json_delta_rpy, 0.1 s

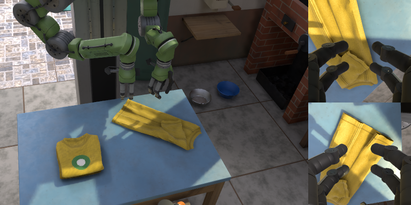R 255 19 145, -1 1 -100, -96 28 1, 33, tips 18 -25 147, 18 24 146, -18 25 146, -18 -25 147. L 289 165 145, 1 0 -100, -44 90 -1, 34, tips 19 25 146, 18 -25 147, -18 -25 147, -18 25 147. Base. Camera 1256 -332 1096, -65 32 -68, 37 93 8

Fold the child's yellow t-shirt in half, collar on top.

{"right": {"position": {"x": 1.4, "y": -1.2, "z": -4.1}, "rotation": {"roll": -0.2, "pitch": -0.1, "yaw": 2.6}, "grip": 0.27}, "left": {"position": {"x": -4.5, "y": -4.7, "z": -3.9}, "rotation": {"roll": 0.2, "pitch": 0.0, "yaw": -3.3}}}
